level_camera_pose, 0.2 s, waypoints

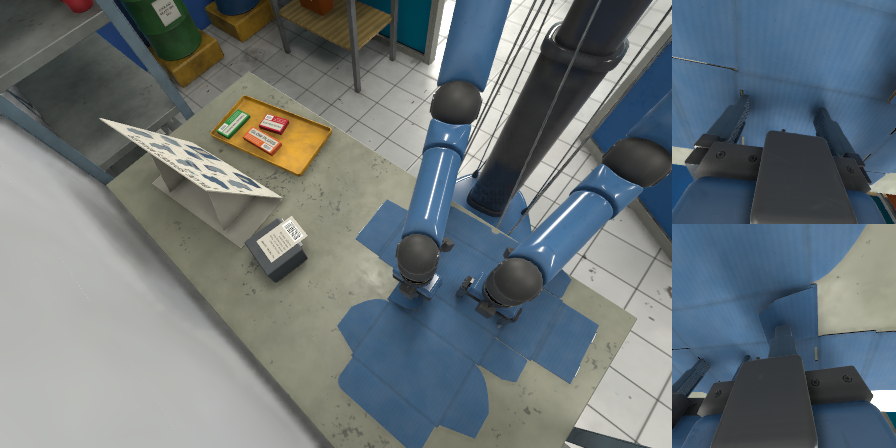R 96 788 183, 8 99 -7, -78 11 62, 0. L 245 805 149, 0 100 0, -78 0 62, 94. Base. Camera 820, -11 90 43, 99 13 0
R524697296508599493422511562000 L561701287500600500422500562094 B500500500

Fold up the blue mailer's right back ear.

R524690301509599493422511562000 L561705287500600500422500563094
